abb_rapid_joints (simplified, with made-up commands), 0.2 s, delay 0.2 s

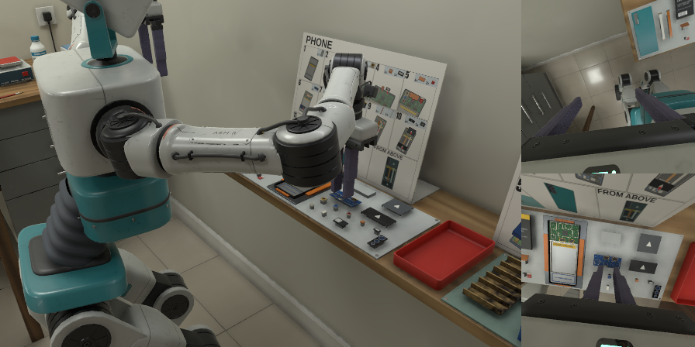R joints 102 54 -93 102 -82 95 -142, 459 -273 42, 0 1 -100, 17 -98 -1, 24. L joints 150 69 -97 127 -41 114 -113, 235 281 218, 0 0 -100, 0 -100 0, 128. Torso joints 211. Base. Camera -88 -1009 569, 38 79 -47, 89 -45 -4
T_ROB_R: MoveAbsJ [101.7,54.3,-92.8,101.7,-81.7,94.9,-142.3], v10, fine, tool0;
T_ROB_R: g_MoveTo 24.0;
T_ROB_L: MoveAbsJ [149.5,69.0,-97.3,126.7,-41.5,113.7,-112.9], v10, fine, tool0;
T_ROB_L: g_MoveTo 128.0;
Set_torso [211.1];
Set_base [0.0,0.0,0.0];

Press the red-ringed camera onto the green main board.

T_ROB_R: MoveAbsJ [101.3,62.4,-92.3,104.4,-82.7,96.3,-147.7], v200, fine, tool0;
Set_base [-0.2,0.0,0.0];
